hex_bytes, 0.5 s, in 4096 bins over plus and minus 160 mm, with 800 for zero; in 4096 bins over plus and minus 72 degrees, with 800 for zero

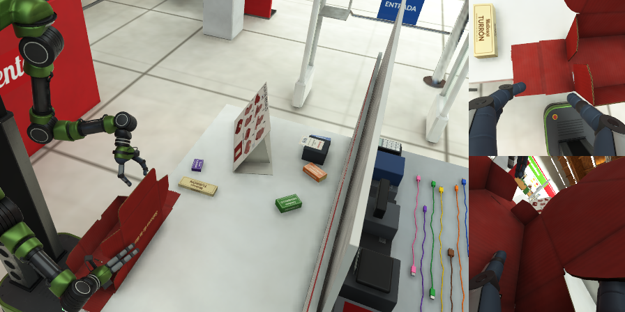R -314 1186 834, 61 -1 79, 43 -84 -34, 126, tips 0 -74 146, 12 73 146, -12 74 147. L -348 1148 1185, 36 90 -26, -54 -2 -84, 77, tips 0 40 145, 12 -40 147, -12 -68 148. Base. Camera 1261, 4 65 76, 100 -6 0

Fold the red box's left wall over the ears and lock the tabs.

8008008008008008000008007F37FD80080080080080080051B4BFA7D81F9A980A7F58008038068008008008008D37F2800800800
